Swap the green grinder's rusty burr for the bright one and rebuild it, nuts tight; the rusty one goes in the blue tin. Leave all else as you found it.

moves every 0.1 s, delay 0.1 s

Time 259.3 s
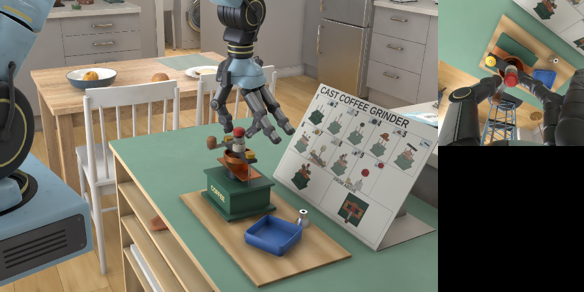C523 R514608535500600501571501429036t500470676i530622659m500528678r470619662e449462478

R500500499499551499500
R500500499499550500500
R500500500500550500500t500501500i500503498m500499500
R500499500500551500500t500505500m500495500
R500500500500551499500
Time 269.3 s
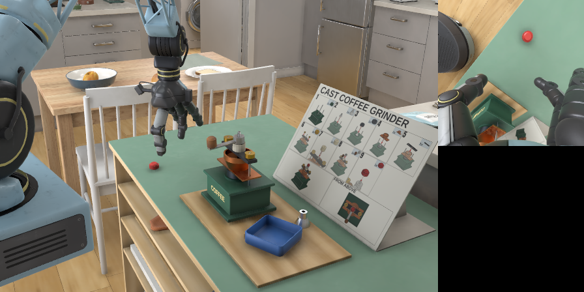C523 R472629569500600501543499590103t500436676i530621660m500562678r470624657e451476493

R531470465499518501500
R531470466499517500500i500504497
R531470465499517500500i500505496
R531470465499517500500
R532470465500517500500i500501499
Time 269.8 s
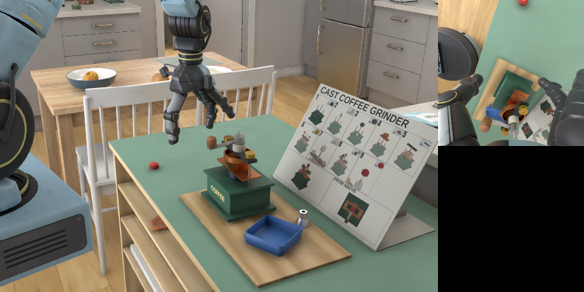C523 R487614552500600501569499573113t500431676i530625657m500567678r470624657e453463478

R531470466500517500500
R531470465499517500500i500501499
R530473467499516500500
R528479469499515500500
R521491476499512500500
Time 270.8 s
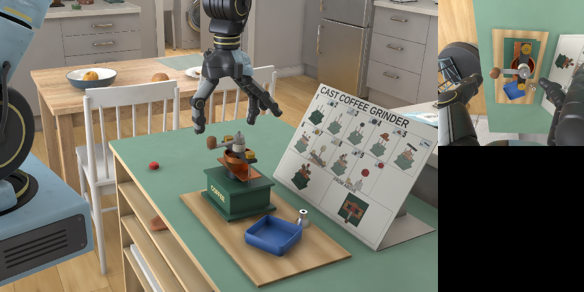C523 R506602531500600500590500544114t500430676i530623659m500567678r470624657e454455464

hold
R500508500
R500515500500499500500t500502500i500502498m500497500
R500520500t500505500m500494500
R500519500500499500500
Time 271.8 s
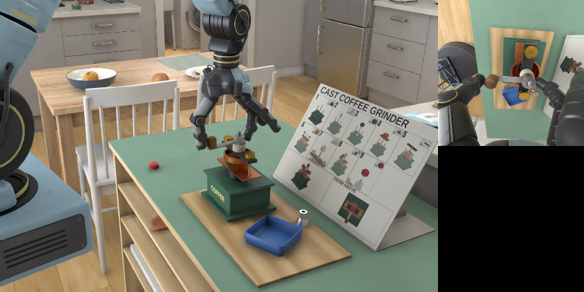C523 R506613531500600500589500545101t500436676i530622659m500559678r470624657e458459469

Rt500504500
Rt500504500
Rt500502501i500502498m500494501
Rt500507500i500499500m500484500r500496504
Rt500513500i500495504m500475499r500493506
Rt500515500i500493506m500474498r500493506
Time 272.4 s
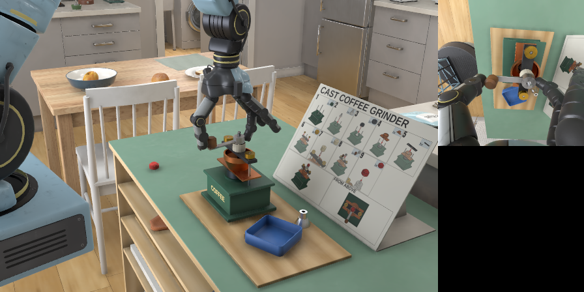C523 R506613531500600500589500545096t500439676i530618663m500558678r470622660e458459469

R499495499t500516500i500494505m500474498r500492506
R499487500i500495504r500492506
R500481500i500495503r500492506
R500478500r500492505
R500477501i500498501r500492505
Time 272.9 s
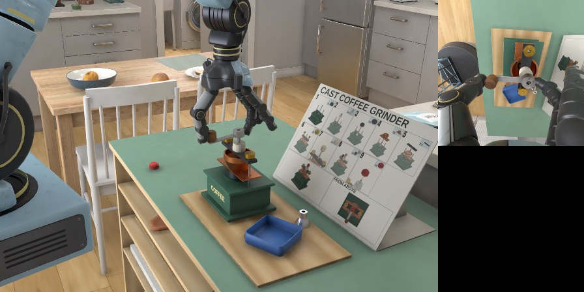C523 R506607531500600500589500545095t500439676i530608670m500557678r470610668e455456466

R501475504i500495503r500492505
R503483514500498500500i500493504r500492505
R507498531500495500500r500492504
R510513544500494500500
R512522552500493500500i500496502
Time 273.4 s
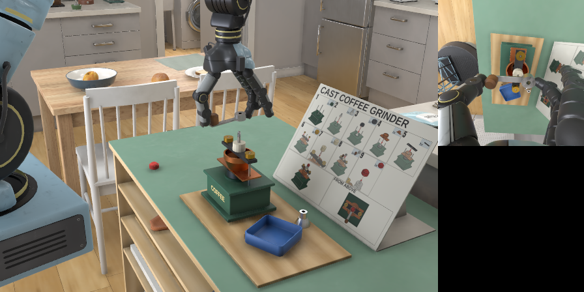C523 R508602542500600500586500550095t500439676i530602673m500557678r470598675e456459470

R512524552500493500500r500497501
R512525552500493500500
R512526552501493500500i500497501
R511528551501493499500
R510533546501493499500
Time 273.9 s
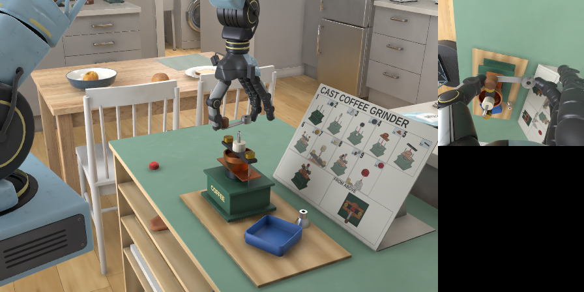C523 R514615568499600499580501560095t500439676i530597675m500557678r470595676e465479489

R509541540501494499500i500497501
R507549529501496500500
R505555518
R502556508502499499500
R501553502
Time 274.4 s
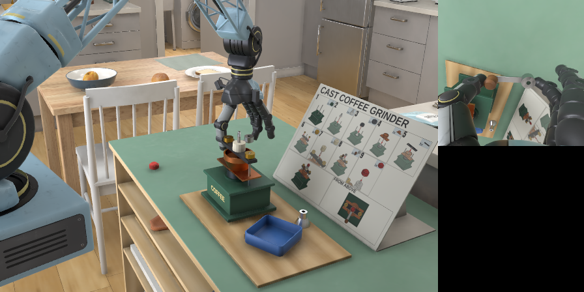C523 R517639582499600499576501565095t500439676i530595676m500557678r470595676e471501502

R500544500
R500533499
R500520499
hold
hold
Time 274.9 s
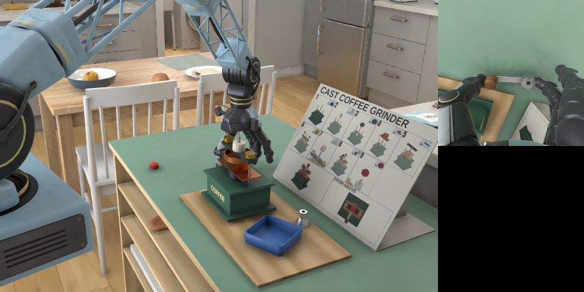C523 R517654582500600500576500566095t500439676i530595676m500557678r470595676e473510506

hold
R500500500
R500501500
R500504500
R500508499t500512500m500481499
R500510499t500504500m500494500
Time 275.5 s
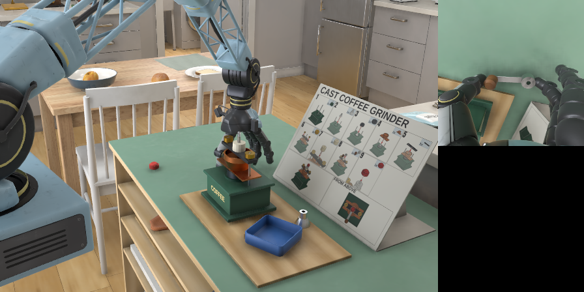C523 R517655582500600500576500566095t500439676i530595676m500557678r470595676e473511506

R500508499t500499500m500501500
R500504500
Rt500499500
R500502500500501500500m500501500
Rt500497501m500503500
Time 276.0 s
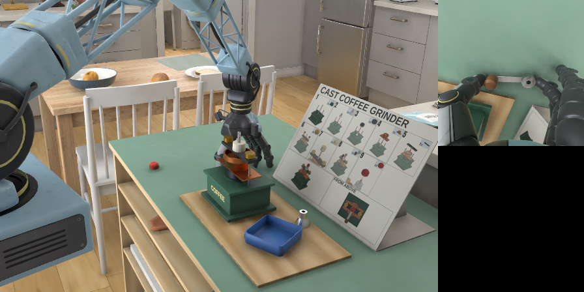C523 R517657582500600500576500565099t500437676i530595676m500559678r470595676e474512507

Rt500489501i500510495m500509500r500510495
Rt500481501i500519489m500516500r500517491
R499502499t500478499i500520489m500513500r500517490
Rt500480497i500519487m500507500r500516489
Rt500494498i500515489r500516488
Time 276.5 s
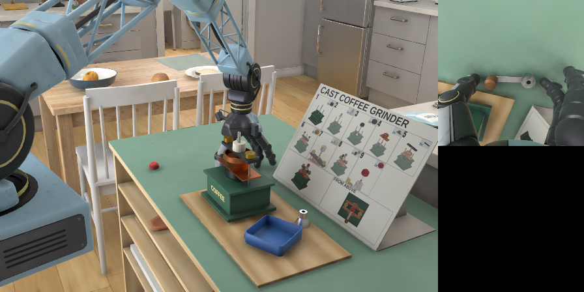C523 R517658582500600500576500565131t500419677i530613666m500573678r470611668e474512507

R500496499t500504500
R500488500
R500479500t500508501
R500476500t500506500m500499500
R500476500t500504501i500499500m500495501r500499501
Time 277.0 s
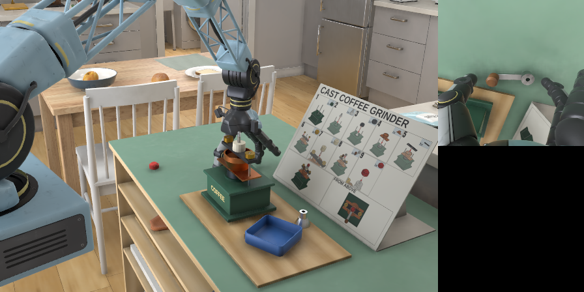C523 R517652581500600500576500565130t500421676i530625657m500574678r470625657e473507505

R501476500t500508502i500496503m500485502r500496504
R500476500t500501500i500500499m500501500r500499500
R500476500t500502500i500501499m500498500
R500477500t500499498i500503498m500508498r500502498
R500477500t500499499
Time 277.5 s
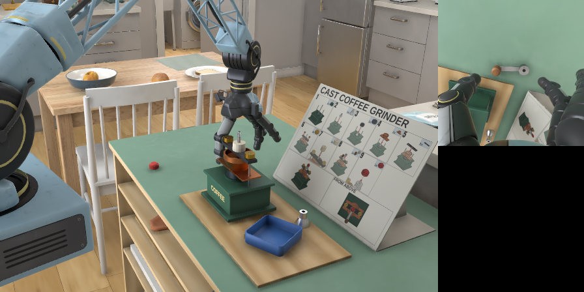C523 R517640582500600501576499565120t500425677i530624657m500569679r470623658e471500502

R500476500
R500476500
R500476499m500501500
R500477497
R500477496
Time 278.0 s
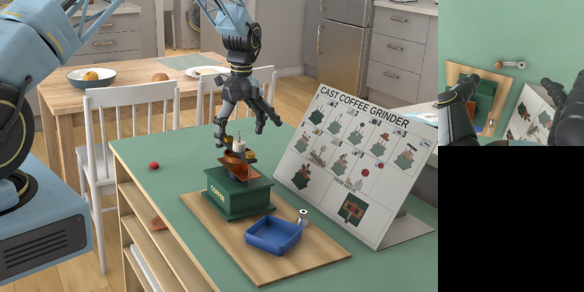C523 R517629581500600500576500565125t500425676i530625657m500573678r470624657e469493499

R500477494500501500500
R500478491499502500500
R500479488499502500500
R499481485500502500500t500504500m500496500
R499483483500503500500t500507500m500492500
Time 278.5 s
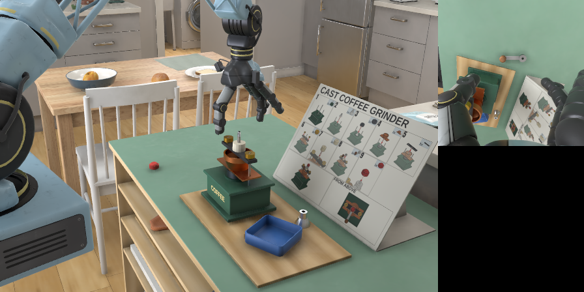C523 R517617577500600500577500563126t500425676i530625657m500573678r470624657e467484493

R499485481500503501500t500511500m500489500
R499488480499503501500t500510500m500489500
R499490479500503500500m500489500
R498492477500504500500t500505500m500489500
R498493477499504500500t500505500m500488500
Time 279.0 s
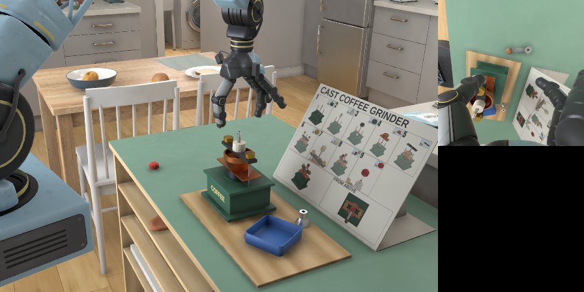C523 R516611567500600501581499559100t500436676i530625657m500559678r470624657e465476486

R499494477499503500500t500507500m500488500
R498495478499503500500t500509500m500488500
R498494477500504501500t500509500m500488500
R499494477500504501500t500509500m500488500
R500495476500503500500t500508500m500490500
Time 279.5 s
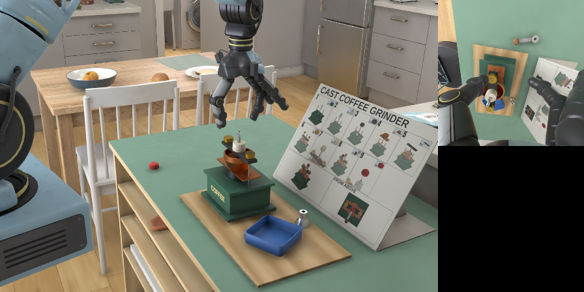C523 R515608556500600500585500553073t500445676i530625657m500541678r470624657e463469479

R499495477499503500500t500510500m500495500
R498494477499504500500t500511500m500496500
R499494477500504500500t500512500
R498495476500504500500t500507500m500499500
R498497477500503500500t500503499i500499501m500493499r500499501
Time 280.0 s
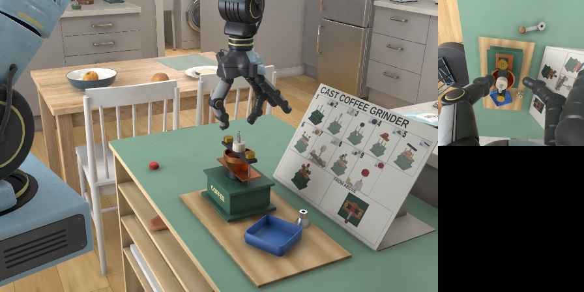C523 R515606544500600501588499548051t500459676i530625657m500533678r470624657e460462472

R498502479499503501500t500501500i500499500m500499500r500501500
R499507483499503501500t500504500
R500514488t500504499m500497499r500499501
R500513494t500510498i500499501m500488497r500496504
R499508498500500500500t500502500i500505496m500502500r500500499
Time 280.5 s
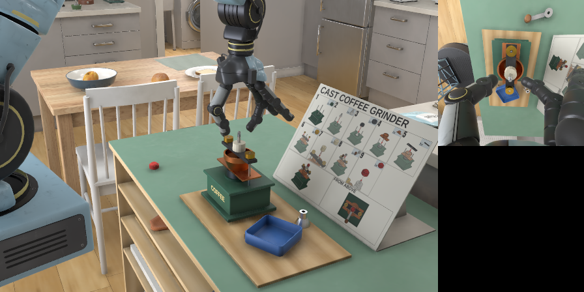C523 R514609535500600500590500544043t500463676i530619662m500529677r470624658e461461471

Rt500501501i500503497r500502498
R500499500i500505496
Ri500504496m500504501
hold
hold
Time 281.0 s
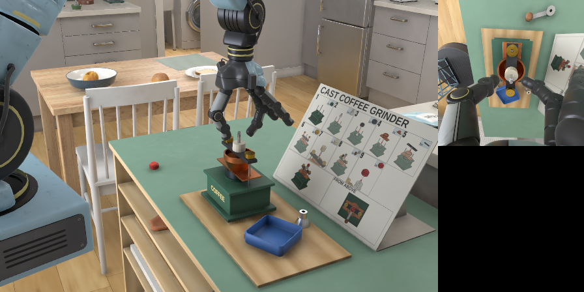C523 R514610535500600500590500544044t500465676i530621660m500532678r470625657e461461471

R500508500i500505496
R501516501t500502500i500504497m500499500
R501520501t500506500m500495500
R501516501
R500509499t500506500m500495500
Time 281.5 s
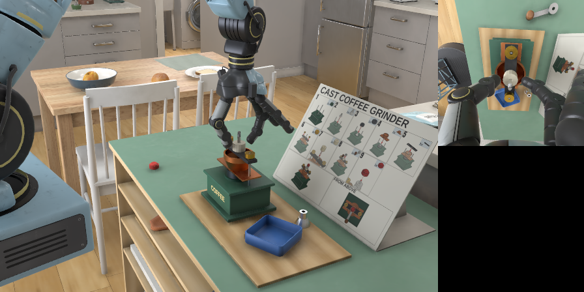C523 R514616536500600500590501544037t500469676i530623658m500529678r470625657e463465474

R500503499t500505500m500495500
Rt500505500m500495500
Rt500500499m500495500
Rt500501500m500499500
Rt500509497i500500499m500489496r500497503
Rt500517494i500496503m500478491r500493506
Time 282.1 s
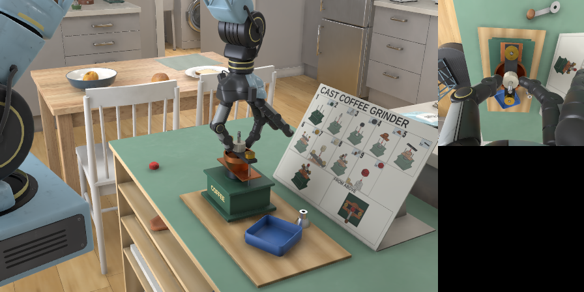C523 R514617535500600500590500544029t500472676i530623659m500524678r470625657e463465474

Rt500523491i500493506m500469486r500493506
Ri500493506m500470487r500493506
R500494501t500521492i500494504r500492506
R500485501i500495504r500492506
R501474500i500496503r500492506
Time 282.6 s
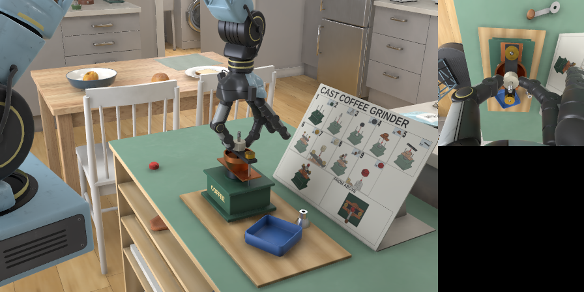C523 R514615535500600500590500544025t500474675i530611668m500523677r470613666e463464473

R501466500i500494504r500492505
R501463499i500497502
R501462497500501500500i500499500r500497502
R502473486500503500500i500499500r500496502
R504492470500506500500
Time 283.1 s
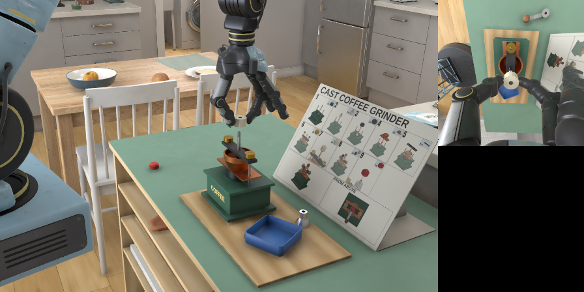C523 R514598534500600501591500542025t500475675i530606671m500523677r470606671e457456465

R505512458499509500500i500495503r500497501
R506525454499510500500i500494503r500497501
R505530454500510500500r500496502
R505532454500510500500i500496502r500495503
R506531454500510500500i500496502r500495502
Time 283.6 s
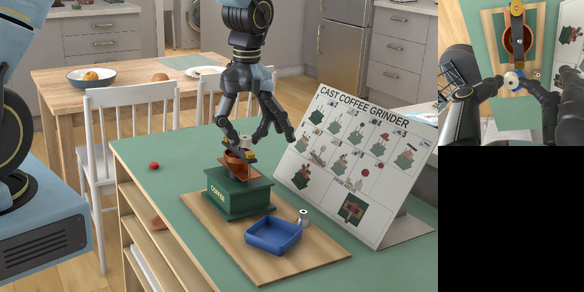C523 R517610511500600500596500527025t500475675i530600674m500523677r470599675e460455460

R506531454500510500500
R506531454500510500500
R505532454500510500500i500498501r500499500
R505532455500510500500
R506531455500510500500
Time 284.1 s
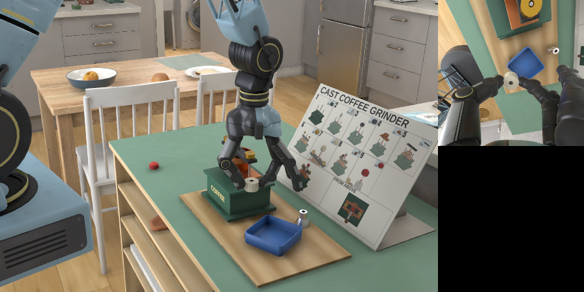C523 R520626488500600500600500509025t500475675i530596676m500523677r470595676e469458457

R506532455500510500500
R505534456499510500500
R504536463499508500500
R503538473500506500500
R501535484
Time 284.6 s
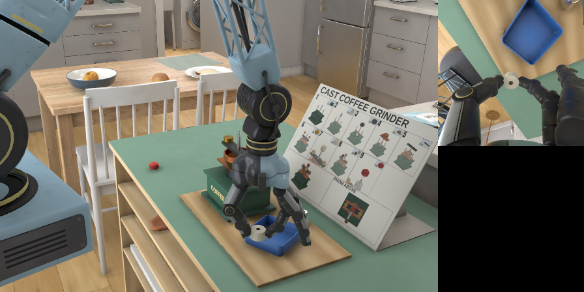C523 R522644469500600500600500494025t500475675i530596676m500523677r470595676e485466454

R500528492
R499517498
R500507500
hold
hold
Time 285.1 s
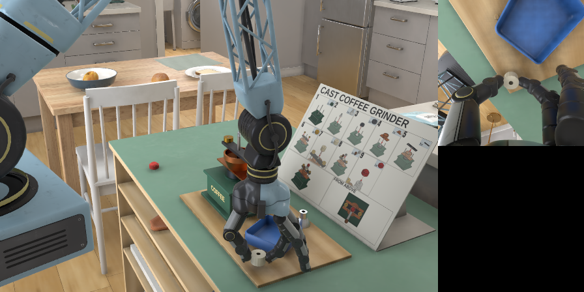C523 R522652467500600500600500494025t500475675i530596676m500523677r470595676e492472455

hold
R500505500
R499509500t500515495m500477492
R499511500t500505499m500492498
R499508500t500499500m500500501
